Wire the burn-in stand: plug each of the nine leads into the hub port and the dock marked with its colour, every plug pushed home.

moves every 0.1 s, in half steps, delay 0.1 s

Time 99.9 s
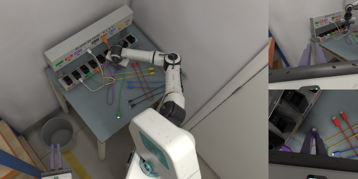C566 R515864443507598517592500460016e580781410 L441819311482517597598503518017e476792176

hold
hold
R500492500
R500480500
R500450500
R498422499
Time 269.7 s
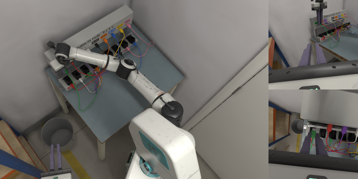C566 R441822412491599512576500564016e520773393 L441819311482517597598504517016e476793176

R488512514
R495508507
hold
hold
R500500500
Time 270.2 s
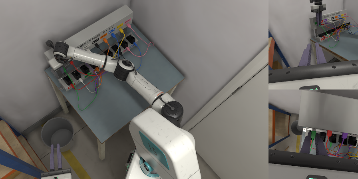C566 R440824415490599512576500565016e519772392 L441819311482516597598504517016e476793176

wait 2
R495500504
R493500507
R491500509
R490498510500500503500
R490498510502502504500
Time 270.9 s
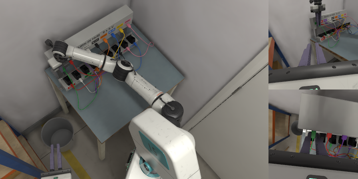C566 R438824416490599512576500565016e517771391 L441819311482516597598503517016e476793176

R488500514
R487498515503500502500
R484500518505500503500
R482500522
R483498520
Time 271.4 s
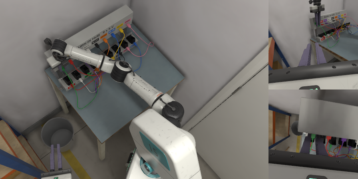C566 R437824417490599512577500564016e514769388 L441819311482516597598504517016e476793176

R483498520505500506500
hold
hold
R491500513505500506500
R495500507504500505500
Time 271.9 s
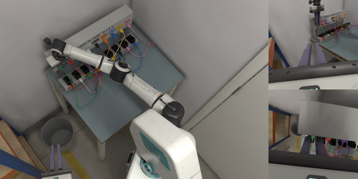C566 R437824417491599512577500564016e514769388 L441819311482516597598504517016e476793176

R499500502502500501500
R502500497500500500500
hold
hold
hold
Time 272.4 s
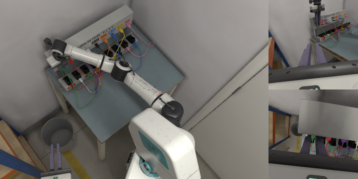C566 R437824417490599512577500564016e516770390 L441819312482517597598503517016e476793176

hold
R502500497498500499510
hold
hold
hold
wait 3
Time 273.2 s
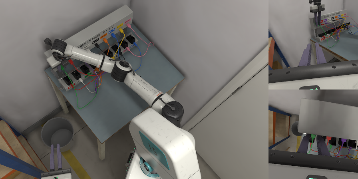C566 R437824417490599512577500564026e516770389 L441819311482517597598503517016e476793176

hold
R501496498
R504492498
R509482494
R515470489
R529470491502500501500
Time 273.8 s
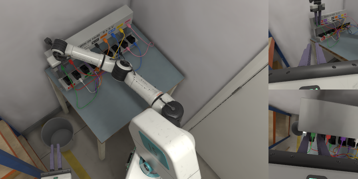C566 R439821416490599512576500564026e518770392 L441819311482516597598504517016e476793176

R553478498503500502500
R580490508505500503500
R603496514505500506500
R617500519505500506500
R621502520507500505500
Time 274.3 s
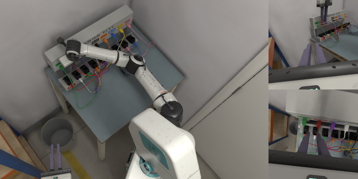C566 R458816417485597517577500564026e543776407 L441819311483516597598503517016e476794176

R621502520507500505500
R621500520507500505500
R621500520507500505500
R621502520505500506500
R621502520505500506500
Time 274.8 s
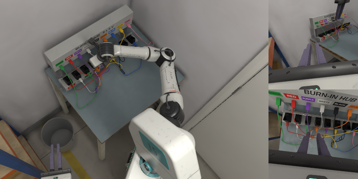C566 R491817422479595524576500564026e583768412 L441819311483516597598503517016e476794176

R621500520508500506500
R621504520508500506500
R621508520507500505500
R621510520505500506500
R620510521507500507500e588432400
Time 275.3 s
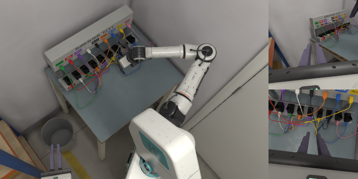C566 R524818428474591531576500565026e617736394 L441819311482516597598503517016e476794176

R617512522508500506500
R614514519508500506500
R599514516507500505500
R572512512505500503500
R543508508
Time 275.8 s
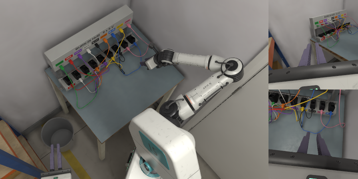C566 R554822432468587538576500565026e632727371 L441819311482516597598503517016e476794176

R519506504
hold
hold
hold
hold
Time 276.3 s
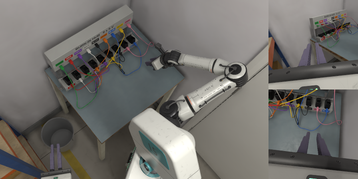C566 R558823433468587538576500565026e633727369 L441819311482516597598503517016e476793176

hold
hold
hold
hold
hold
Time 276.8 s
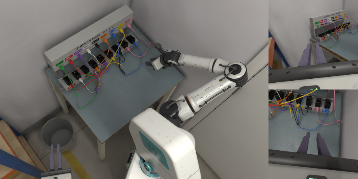C566 R558823433468587538576500565026e633727370 L441819311482516597598504517016e476793176

hold
hold
hold
hold
hold
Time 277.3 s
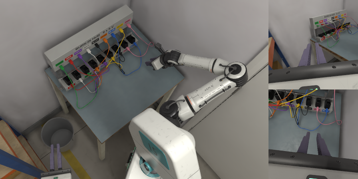C566 R558823433468587538576500565026e633727370 L441819311482516597598504517016e476793176

done
